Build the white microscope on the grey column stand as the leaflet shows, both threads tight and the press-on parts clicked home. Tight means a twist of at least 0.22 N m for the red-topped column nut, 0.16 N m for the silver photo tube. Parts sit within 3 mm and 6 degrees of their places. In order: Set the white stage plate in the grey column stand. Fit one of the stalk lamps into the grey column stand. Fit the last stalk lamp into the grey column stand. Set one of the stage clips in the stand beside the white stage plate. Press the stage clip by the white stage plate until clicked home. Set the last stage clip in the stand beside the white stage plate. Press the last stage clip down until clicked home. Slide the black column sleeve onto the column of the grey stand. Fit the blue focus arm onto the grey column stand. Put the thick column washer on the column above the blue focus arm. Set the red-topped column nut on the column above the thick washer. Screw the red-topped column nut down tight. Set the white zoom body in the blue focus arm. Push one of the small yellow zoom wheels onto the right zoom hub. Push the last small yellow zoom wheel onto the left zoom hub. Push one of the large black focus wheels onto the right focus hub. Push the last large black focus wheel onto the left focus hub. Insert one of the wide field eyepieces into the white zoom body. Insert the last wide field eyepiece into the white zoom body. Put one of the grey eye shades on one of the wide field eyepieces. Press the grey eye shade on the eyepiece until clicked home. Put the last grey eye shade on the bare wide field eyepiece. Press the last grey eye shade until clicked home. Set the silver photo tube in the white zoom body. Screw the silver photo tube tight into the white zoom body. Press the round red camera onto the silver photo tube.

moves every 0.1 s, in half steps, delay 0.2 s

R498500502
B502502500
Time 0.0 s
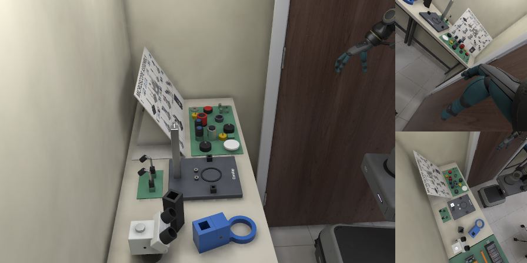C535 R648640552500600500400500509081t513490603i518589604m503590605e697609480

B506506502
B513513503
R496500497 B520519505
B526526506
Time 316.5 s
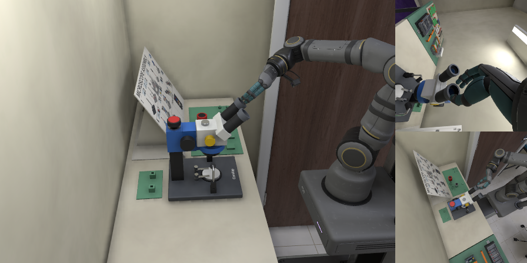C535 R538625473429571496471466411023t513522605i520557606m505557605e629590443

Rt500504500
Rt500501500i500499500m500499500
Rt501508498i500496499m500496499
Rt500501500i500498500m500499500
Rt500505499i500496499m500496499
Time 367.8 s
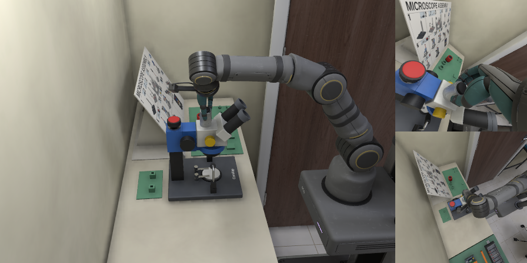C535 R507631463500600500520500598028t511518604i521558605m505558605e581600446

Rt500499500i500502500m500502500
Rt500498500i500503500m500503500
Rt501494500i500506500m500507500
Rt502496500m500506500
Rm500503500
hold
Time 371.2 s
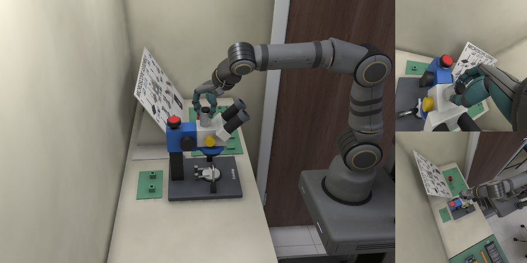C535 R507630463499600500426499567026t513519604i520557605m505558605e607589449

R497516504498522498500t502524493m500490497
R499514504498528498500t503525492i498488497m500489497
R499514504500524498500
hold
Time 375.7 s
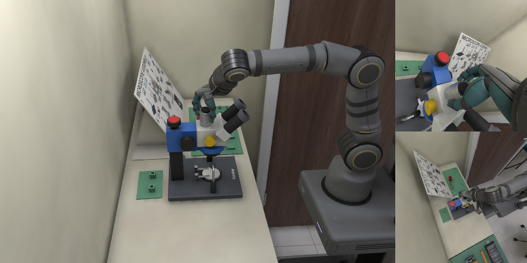C535 R507632463500600500441500581046t512509604i520568605m505569605e603590449

hold
R500496502
R500474502
R500448502
R500432512500504500500
R499432528500510500500t500498500i500503500m500503500
R499456567500518500500t500497500i500504500m500504500
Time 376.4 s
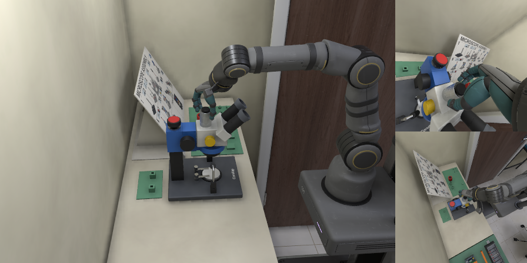C535 R507625463500600500442500581047t513509604i520568605m505569605e602590449

R498486606500524500500
R497522636500526500500
R496546648500526500500
R498564648500526500500
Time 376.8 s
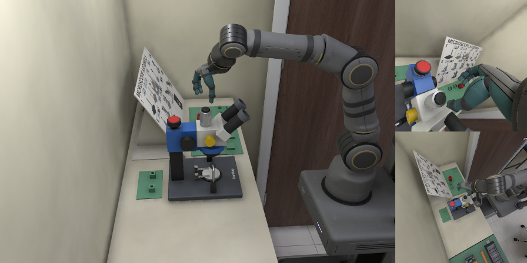C535 R507621479500600500453500588053t512507604i520572605m505572605e598592451

R499574646500526500500
R498582640500524500500
R498588638502524500500
R497594634502522502500
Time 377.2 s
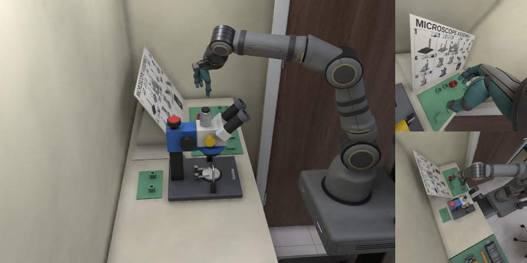C535 R506631502501600499465501594053t512507604i520572605m505572605e591595457

R498600630502522502500
R497608624502522500500
R498612616502522500500
R499620604502522500500
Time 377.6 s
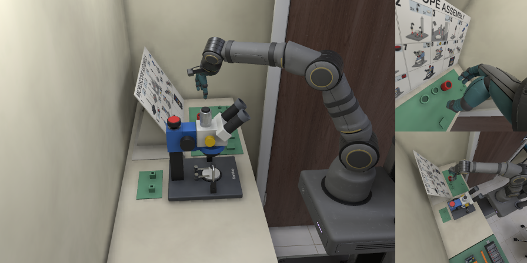C535 R506650528500600500480500598053t512507604i520572605m505572605e582601465

R498622587500520502500
R497610557500516502500
R497588528
R499554508502504500500
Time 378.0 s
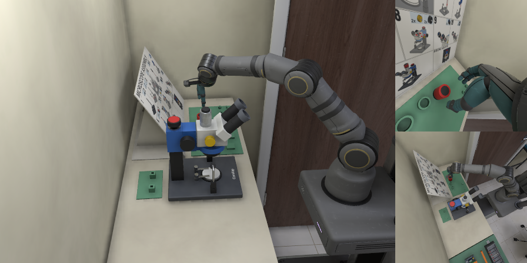C535 R506669543500600499492501600053t512507604i520572605m505572605e573612473

hold
hold
hold
hold
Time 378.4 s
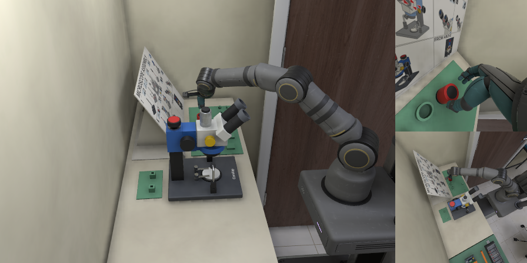C535 R506678545500600500495500600053t512507604i520572605m505572605e571615474

R498512498
R496524497t500505500i500497500m500497500
R496534497t500510500i500491500m500492500
R498534498t500512500i500488500m500488500
R500524500t500505500i500495500
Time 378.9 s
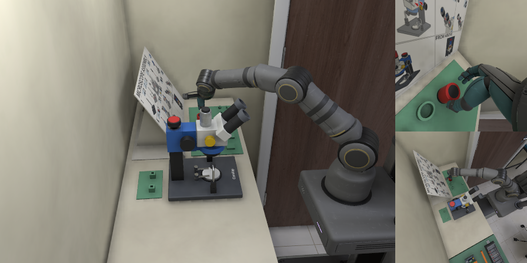C535 R505681545500600500494500600050t512509604i520571605m505571605e571616474

Rt500498500i500501500m500499500
Rt501508499i500496499m500497499
Rt502520496i499490498m500493498
Rt502528493i499487498m500489497
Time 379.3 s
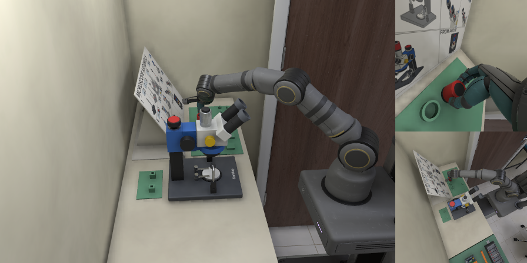C535 R505684545500600500494500600039t512513604i520565605m505565605e570616474

Rt502526493m500488497
R500500500t502526492i499486497m500487496
hold
hold
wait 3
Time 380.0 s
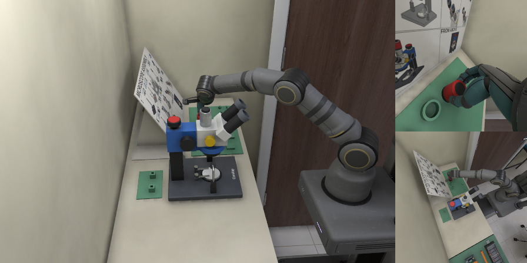C535 R505685545500600500495500600034t513517604i521563605m505564605e570616474

R500502500
Rt502525493m500487497
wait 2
R501472494500498500500t501523494i498488498m500488497
R501440484500494500500e523470494
R500404459500488500500t502522494m499489497
R501386433500484500500i499489498
R501378407500482500500t502521495
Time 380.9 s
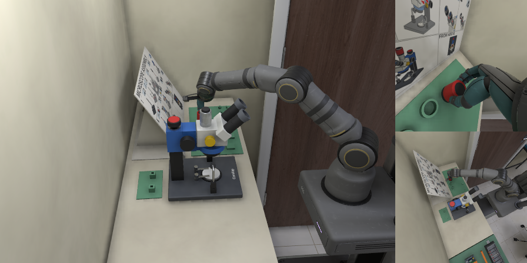C535 R505676542500600500491500600035t512516604i520563605m505564605e573612472

R504378395500480500500
R503382389500480500500
R501386386498480500500
R502388382498482498500
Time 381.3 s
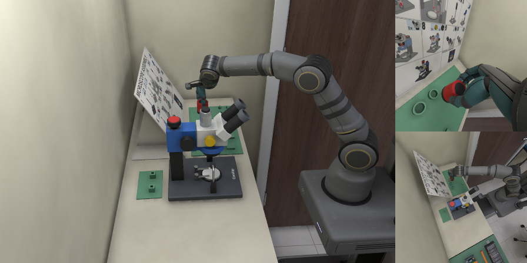C535 R506655525499600501480499598035t513516604i520563605m505564605e583600463

R502390380498482498500
R503392378500482498500
R501396376500482500500
R502400374498480500500
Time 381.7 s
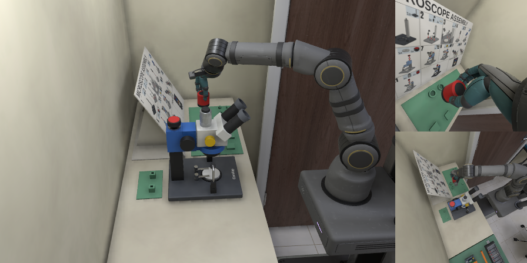C535 R506636504500600501469499595035t513516604i520563605m505564605e592594456

R502402372498480500500
R502406370498478498500
R502416370500478498500
R502440382500478498500
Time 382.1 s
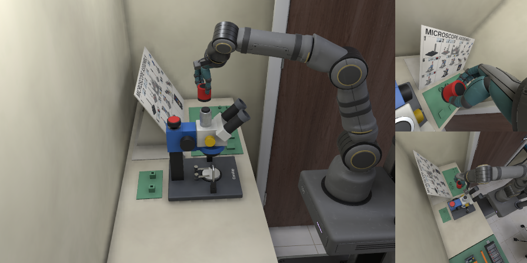C535 R507617479500600501456499590035t513516604i520563605m505564605e596592451

R500468402498480500500
R501504439498486500500
R499528471498492500500
R500530492
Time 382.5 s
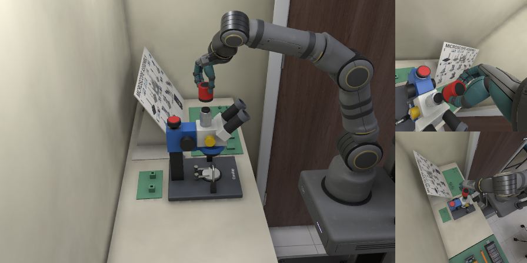C535 R508611464500600500447500585035t513516604i520563605m505564605e597592448

hold
hold
R500500502
hold
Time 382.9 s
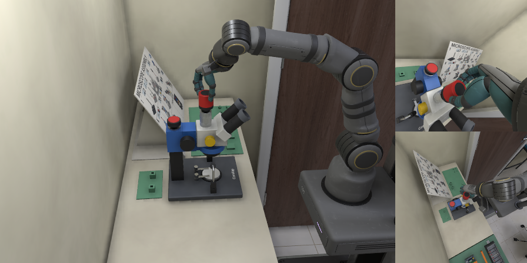C535 R508615463500600500446500584035t513516604i520563605m505564605e599591448

hold
R498504502
R497508504
R497510504
R499510504
R500510502
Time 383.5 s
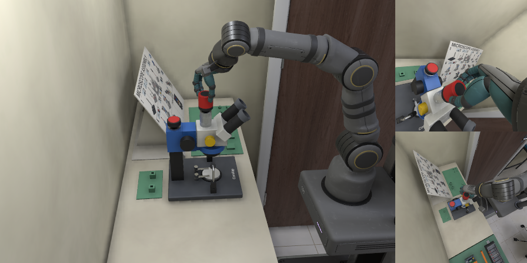C535 R507617463500600500446500584035t513516604i520563605m505564605e599591448

R500512502
R500512500
R500512500
R498514500498498500500
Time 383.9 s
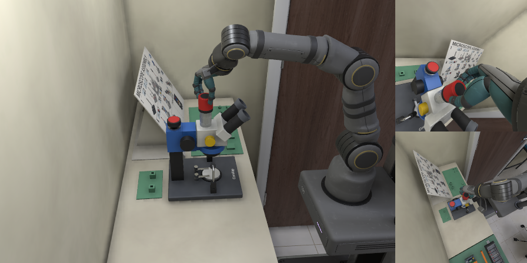C535 R507618463500600500446500584035t513516604i521563605m505564605e600591448

R498518502t502523494i498488498
R498520502
R498524502t502524493i498487497m501489497
Rt502525493m501488497
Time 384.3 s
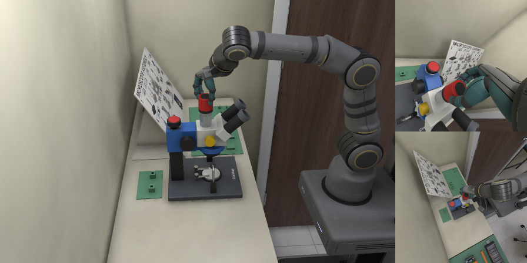C535 R507619463499600500445500584034t513516604i520563605m505564605e600591448

Rm500488497
Rt502526492
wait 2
R498510500t501514498i499493499m500494499
R498502500t500500501i500499500m500499500
R498500502t500499500i500501500m500501500
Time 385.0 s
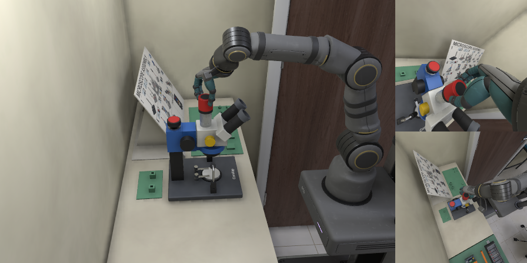C535 R507619463499600500445500584035t513516604i520563605m505564605e600591448

R500496500t500499500i500502500m500501500
R500474500t500499500i500502500m500502500
R502450500t500498500i500503500m500503500
R517430495t500492500i500508500m500509500
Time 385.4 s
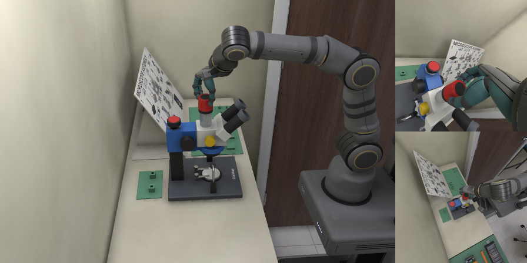C535 R507618463500600499445501584039t513513604i520565605m505566605e600591448

R539430485500498500500t500497500i500503500m500503500
R579450470500486500500t500493500i500506500m500507500
R614474459502468500500t500494500i500505500
R636498450502444500500
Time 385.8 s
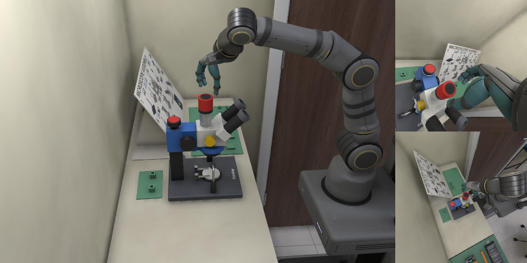C535 R513607460500600499443501582050t513508605i520570605m505572605e603590448

R638508449500430500500
R616510457500434498500
R590506468498448498500
R550502483498470498500
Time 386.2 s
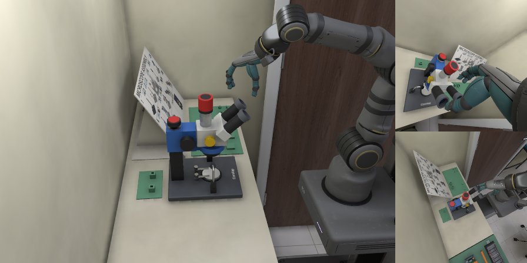C535 R537607452499600500417499556059t513503605i520575605m505575605e632590450

R522500494
R502500498
hold
hold
